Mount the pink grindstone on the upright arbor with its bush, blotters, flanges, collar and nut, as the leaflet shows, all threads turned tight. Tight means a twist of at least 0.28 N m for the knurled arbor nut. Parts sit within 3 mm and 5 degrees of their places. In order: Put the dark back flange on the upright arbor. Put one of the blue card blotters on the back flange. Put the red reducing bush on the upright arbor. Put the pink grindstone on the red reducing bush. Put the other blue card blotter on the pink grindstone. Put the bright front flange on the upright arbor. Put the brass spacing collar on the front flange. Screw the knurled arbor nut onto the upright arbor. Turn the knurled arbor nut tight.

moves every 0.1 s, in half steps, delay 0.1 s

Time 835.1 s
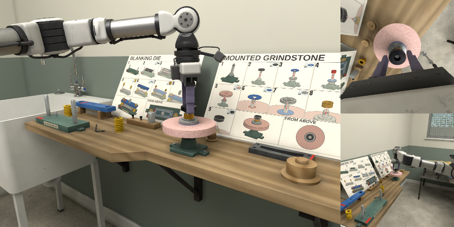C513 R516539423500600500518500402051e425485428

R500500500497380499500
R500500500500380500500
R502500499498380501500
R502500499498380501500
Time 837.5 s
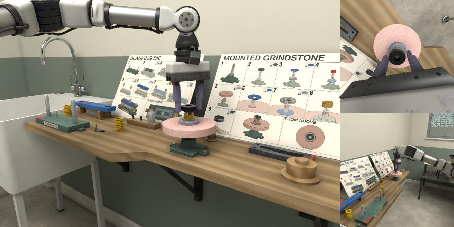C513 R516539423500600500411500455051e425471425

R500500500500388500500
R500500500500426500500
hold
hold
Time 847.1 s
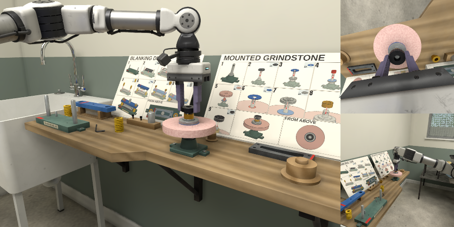C513 R516540423500600500420500560040e426476426

R497500499502622499500
R497500499503622501500
R497500499503622501500
R497500499503622501500
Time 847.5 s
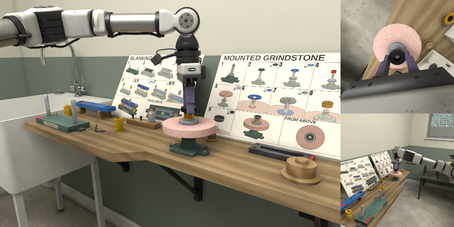C513 R516540423500600500501500600040e425479427

R497500499503622501500
R498500501503622501500
R498500501503622501500
R498500501503622501500
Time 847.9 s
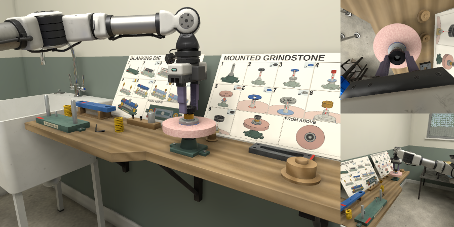C513 R516540423500600499575500566040e425482428

R498500501502622499500
R498500501502620499500
R498500501502620499500
R498500501502620499500
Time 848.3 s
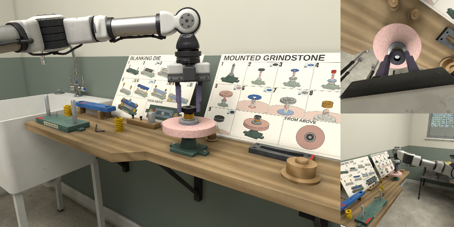C513 R516540423499600499599500489040e426484428

R498500501502620499500
R498500501502620499500
R498500501502620499500
R498500501502612499511
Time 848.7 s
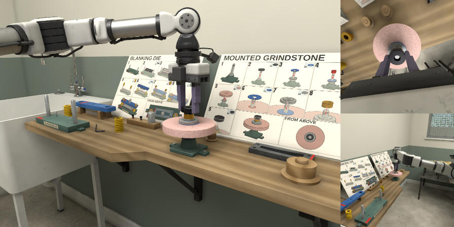C513 R516540423500600500558500419040e426485428

R498498501502574499500
R498498501502532499500
hold
hold
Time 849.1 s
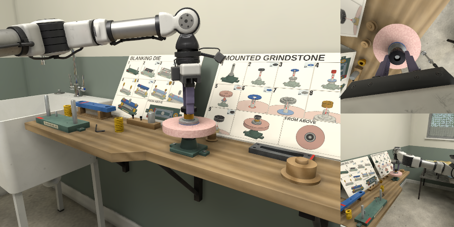C513 R516540423500600500509500400040e426486428

R500500500
hold
hold
hold
R500500500498454501500
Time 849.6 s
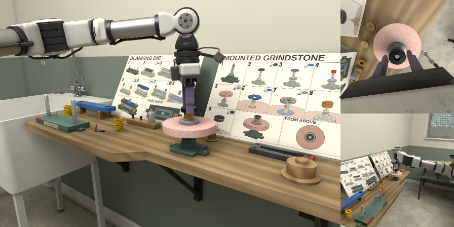C513 R516540423500600500508500400051e425486428

R500500500498408501500
R500500500498384501500
R500500500500382500500
R500500500500382500500
